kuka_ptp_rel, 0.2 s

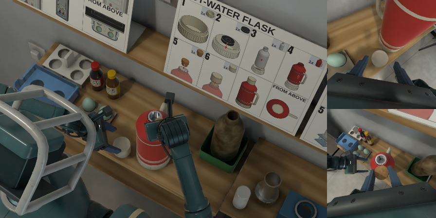R joints 33 24 -31 121 -136 93 6, 463 -74 305, 43 43 -80, 72 -70 1, 36. L joints 56 42 -98 104 -146 37 36, 442 81 91, 39 -42 -82, -74 -68 0, 71. Torso joints 505. Base. Camera -223 -440 1665, 46 24 -85, 50 -87 3

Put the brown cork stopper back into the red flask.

R: PTP_REL {A1 -0.01, A2 0.01, A3 0.02, A4 -0.06, A5 0.03, A6 -0.04, A7 -0.05}
R: GRIP(24.9)
L: PTP_REL {A1 -5.00, A2 0.32, A3 2.88, A4 -0.12, A5 -8.06, A6 0.36, A7 5.80}
